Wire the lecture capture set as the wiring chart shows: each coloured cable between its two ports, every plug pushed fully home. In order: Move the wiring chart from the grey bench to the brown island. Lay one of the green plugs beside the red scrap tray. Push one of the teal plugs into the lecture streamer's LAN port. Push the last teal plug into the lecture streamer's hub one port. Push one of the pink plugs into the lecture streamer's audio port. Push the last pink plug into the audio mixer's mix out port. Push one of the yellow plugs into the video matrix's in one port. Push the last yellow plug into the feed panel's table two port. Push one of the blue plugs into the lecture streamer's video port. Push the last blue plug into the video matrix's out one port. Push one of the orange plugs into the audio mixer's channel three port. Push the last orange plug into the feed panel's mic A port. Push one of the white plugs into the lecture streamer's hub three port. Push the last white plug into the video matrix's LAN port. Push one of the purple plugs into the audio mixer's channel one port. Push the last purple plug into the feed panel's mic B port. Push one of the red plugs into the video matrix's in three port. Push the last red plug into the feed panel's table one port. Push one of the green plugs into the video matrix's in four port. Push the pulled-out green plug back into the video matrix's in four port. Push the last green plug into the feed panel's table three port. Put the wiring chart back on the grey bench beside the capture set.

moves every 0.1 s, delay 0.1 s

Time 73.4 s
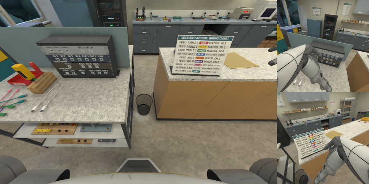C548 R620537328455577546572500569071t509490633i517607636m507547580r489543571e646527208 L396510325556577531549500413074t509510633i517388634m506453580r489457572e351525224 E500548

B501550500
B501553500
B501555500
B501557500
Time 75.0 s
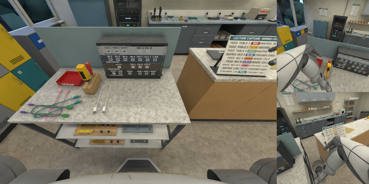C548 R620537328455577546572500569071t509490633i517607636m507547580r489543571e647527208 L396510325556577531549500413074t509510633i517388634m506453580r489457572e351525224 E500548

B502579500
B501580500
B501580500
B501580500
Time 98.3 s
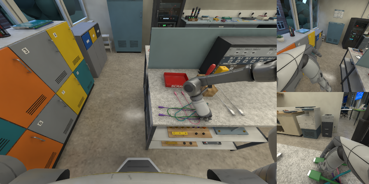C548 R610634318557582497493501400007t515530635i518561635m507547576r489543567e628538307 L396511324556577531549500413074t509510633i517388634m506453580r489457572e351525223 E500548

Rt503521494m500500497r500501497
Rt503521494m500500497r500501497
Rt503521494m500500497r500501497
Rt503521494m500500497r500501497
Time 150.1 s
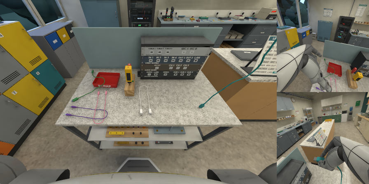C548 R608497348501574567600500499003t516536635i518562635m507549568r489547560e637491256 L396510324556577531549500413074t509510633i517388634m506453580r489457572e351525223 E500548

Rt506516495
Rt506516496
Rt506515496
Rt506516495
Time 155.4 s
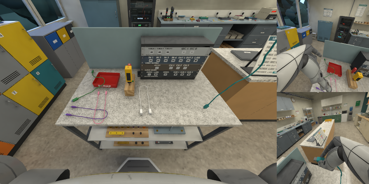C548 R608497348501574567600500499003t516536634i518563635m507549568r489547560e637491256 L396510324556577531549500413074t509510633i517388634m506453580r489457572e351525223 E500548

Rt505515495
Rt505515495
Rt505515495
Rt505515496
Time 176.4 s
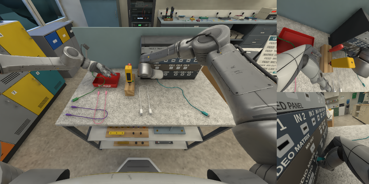C548 R541620407505574568599503490003t516536634i517561635m507549568r489547560e567534335 L461593374584543468499441419074t509510633i517388634m506453580r489457572e368533301 E500548

Rt509532486
R502500504t509532486
Rt508532486
Rt508532486
Rt508532486
Rt508532486
Rt508532486
Rt508532487
Rt508532487
Rt508532486
Rt508532486
Rt508532486
Rt508532486
Rt508532487
Rt508532487
Rt508532487
Rt508532487
Rt508532486
Rt508532486
Rt508532486
Rt508532487
Rt508532487
Rt508532487
Rt508532487
Rt508532487
Rt508532487
Rt508532487
Rt508532487
Rt508532487
Rt508532487
Rt508532487
Rt508532487
Rt508532487
Rt508532487
Rt508532487
Rt508532487
Rt508532487
Rt508532487
Rt508532487
Rt508532487
Rt508532487
Rt508532487
Rt508532487
Rt508532487
Rt508532487
Rt508532487
Rt508532487
Rt508532487
Rt508532487
Rt508532487
Rt508532487
Rt508532487
Rt508532487
Rt508532487
Rt508532487
Rt508532487
Rt508532487
Rt508532487
Rt508532487
Rt508532487
Rt508532487
Rt508532487
Rt508532487
Rt508532487
Rt508532487
Rt508532487
Rt508532487
Rt508532487
Rt508532487
Rt508532487
Rt508532487
Rt508532487
Rt508532487
Rt508532487
Rt508532487
Rt508532487
Rt508532487
Rt508532487
Rt508532487
Rt508532487
Rt508532487
Rt508532487
Rt508532487
Rt508532487
Rt508532487
Rt508532487
Rt508532487
Rt508532487i506470485
Rt508532487
Rt508532487
Rt508532487
Rt508532487
Rt508532487
Rt508532487
Rt508532487
Rt508532487
Rt508532487
Rt508532487
Rt508532487
Rt508532487
Rt508532487
Rt508532487
Rt508532487
Rt508532487
Rt508532487
Rt508532487
Rt508532487
Rt508532487
Rt508532487
Rt508532487 L502492500
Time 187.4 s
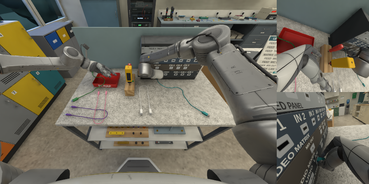C548 R542620407505574567599503490003t516536634i517561635m507549568r489547560e567534335 L461593374584543468499441419074t509510633i517388634m506453580r489457572e368533301 E500548

Rt508532487 L505475500
Rt508532487 L510456500
Rt508532487 L517443499
Rt508532487 L525439499e512469504
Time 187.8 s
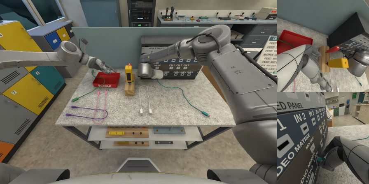C548 R542620407505574567599503490003t516536634i517561635m507549568r489547560e568534335 L463580374584543468499441419074t509510633i517388634m506453580r489457572e370525300 E500548

Rt508532487 L533440500e518468509
Rt508532487 L540452500e522472513
Rt508532487 L545472500
Rt508532487 L544493500
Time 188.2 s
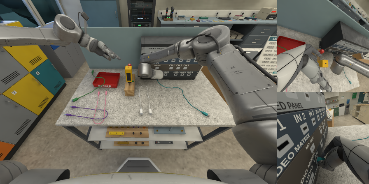C548 R542620407505574568599503490003t516536634i517561635m507549568r489547560e567534335 L477559374584543468499441419074t509510633i517388634m506453580r489457572e378514304 E500548

Rt508532487 L535512500
R501500503t504519494i503483493 L522517499
R501500501t500502500i500498500 L510512499
R501500500t500499500i500501500
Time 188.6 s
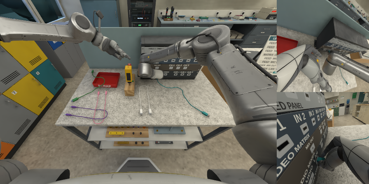C548 R541620407505574568599503490003t516535634i517561635m507549568r489547560e567534335 L489562373584543467499441419074t509510633i517388634m506453580r489457572e382514309 E500548

hold
R503493495t500500499i500501499
R507479486500502500500
R515465480501508500500t499497499i499504500
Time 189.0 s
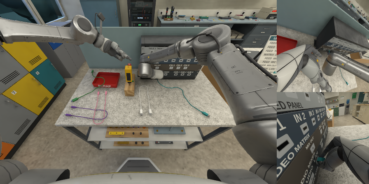C549 R542620406505573568599503490007t516532635i517563635m507549568r489547560e568533334 L489563373584543467499441419074t509510633i517388634m506453580r489457572e382514309 E500548

R524455478501517500500t499495500i499508501m500498504r500498505
R532452479501525500500t499496500m500499504
R538452482501529499500i500505500m499499508r500499506
R542454484500530499500i500503500r500499506e510481493
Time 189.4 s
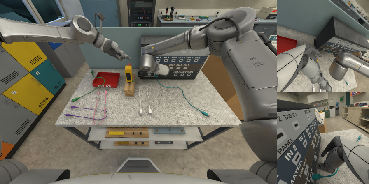C549 R551603398519572566595503469014t515528634i517570635m507547571r489545564e574522332 L489563373584543468499441419074t509510633i517388634m506453580r489457572e382514309 E500548

R545455485500530499500t500499500i500503500m500500503r500499505e506477492
R547457483501530499500m500500502r500499504e502473491
R548459482501530498500m500500502e506479491
R549462479500530498500t500499500e510485491
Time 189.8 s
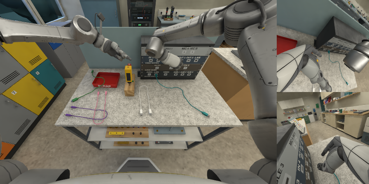C549 R570585391545571554574503433016t515528634i517574635m507547576r489544570e578511327 L489563373584543467499441419074t509510633i517388634m506453580r489457572e382514309 E500548

R552468476500530498500m500500502e514489491
R551476471500530498500m500500503e520494492
R549487464500530498500e526500492
R542502457500530498500e525504493
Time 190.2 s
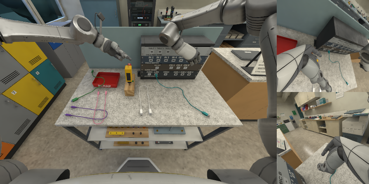C549 R591572380565570531541502409017t515527634i517574635m507546579r489544571e586505322 L489563373584543468499441419074t509510633i517388634m506453580r489457572e382514309 E500548

R530521453499530498500e521512497
R516535454499530499500e519521502
R504546458499530499500
R496552463499530499500
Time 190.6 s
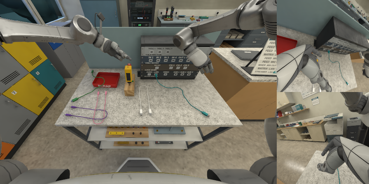C549 R603579361573568501500502400017t515527634i517574635m507546580r489544571e596508320 L489563373584543468499441419074t509510633i517388634m506453580r489457572e382514309 E500548

R490556467499530499500
R488557472499530499500
R487557476499528500500
R488553480499525500500
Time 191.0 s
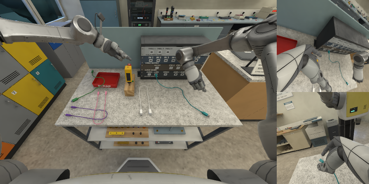C549 R600601346569566470460501409017t515527634i517574635m507546580r489544571e603524322 L489563373584543468499441419074t509510633i517388634m506453580r489457572e382514309 E500548

R491545485499521500500
R494537490500515500500
R496530494500508501500
R497520496501503501500
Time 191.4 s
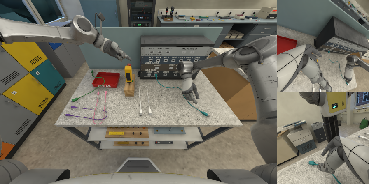C549 R595620339558565450434500424017t515527634i517574635m507546580r489544571e606540323 L489563373584543468499441419074t509510633i517388634m506453580r489457572e382514309 E500548

R498509497
R499502498
hold
hold
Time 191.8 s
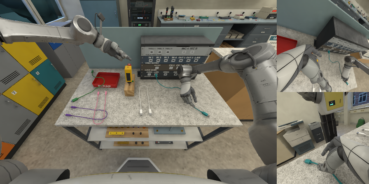C549 R595626339556565449432500426017t515527634i517574635m507546580r489544571e606544323 L489563373584543468499441419074t509510633i517388634m506453580r489457572e382514309 E500548

L500499499
hold
R499499499
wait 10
R509501491500501500500
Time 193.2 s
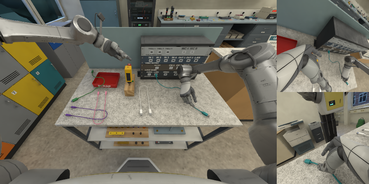C549 R594626339556566449433500426017t515527634i517574635m507546580r489544571e606544323 L489563373584543468499441419074t509510633i517388634m506453580r489457572e382514309 E500548

R519503482500502500500
R525504477500503500500
R524504478500503500500
R520505481500503500500
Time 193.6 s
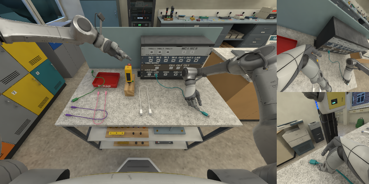C549 R603628331554566447430500429017t515527634i517574635m507546580r489544571e614542318 L489563373584543467499441419074t509510633i517388634m506453580r489457572e382514309 E500548

R516507485
R511510489
R508511492
R505510495
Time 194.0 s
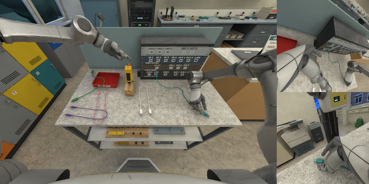C549 R608631326553565446429500430017t515527634i517574635m507546580r489544571e617543316 L489563373584543468499441419074t509510633i517388634m506453580r489457572e382514309 E500548

R502509496
hold
R500503498
Rt501503500i500497500
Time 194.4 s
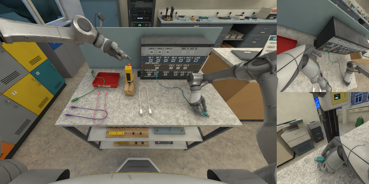C549 R609634326553565446429501430017t515527634i517574635m507546580r489544571e618545316 L489563373584543468499441419074t509510633i517388634m506453580r489457572e382514309 E500548

Rt501504500i500495500
hold
Rt501504500i500495500
Ri500495500
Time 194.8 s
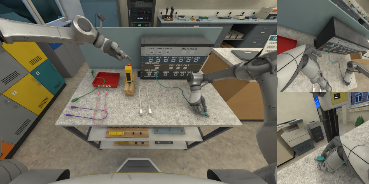C549 R609634326554565447429501430013t515528634i517569636m507547580r489544571e618545316 L489563373584543468499441419074t509510633i517388634m506453580r489457572e382515309 E500548

Rt501504500i500495500
Rt501505500i500495500
Ri501495500
Rt501506500i501494500
